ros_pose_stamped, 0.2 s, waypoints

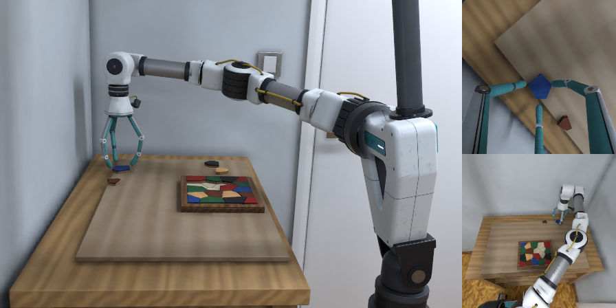R 706 -503 44, 0 0 -100, -39 92 0, 64, tips 0 -39 199, 33 19 199, -33 19 200. Base. Camera 550 1040 476, -12 -96 -25, -99 11 4
pose: {position: {x: 0.7060, y: -0.5034, z: 0.0445}, orientation: {x: 0.198, y: -0.980, z: 0.000, w: 0.001}}
gripper: {position: 0.0643}
thumb: {thumb_x: 0.0000, thumb_y: -0.0388, thumb_z: 0.1993}
index: {index_x: 0.0334, index_y: 0.0194, index_z: 0.1992}
middle: {middle_x: -0.0331, middle_y: 0.0193, middle_z: 0.1995}
base: {forward: 0.0000, left: 0.0000, turn_left: 0.000}

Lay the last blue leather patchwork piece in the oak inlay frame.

pose: {position: {x: 0.7049, y: -0.5034, z: 0.0438}, orientation: {x: 0.198, y: -0.980, z: 0.000, w: 0.001}}
gripper: {position: 0.0645}
thumb: {thumb_x: 0.0000, thumb_y: -0.0383, thumb_z: 0.1994}
index: {index_x: 0.0328, index_y: 0.0188, index_z: 0.1993}
middle: {middle_x: -0.0333, middle_y: 0.0195, middle_z: 0.1996}
base: {forward: -0.0001, left: 0.0000, turn_left: 0.000}
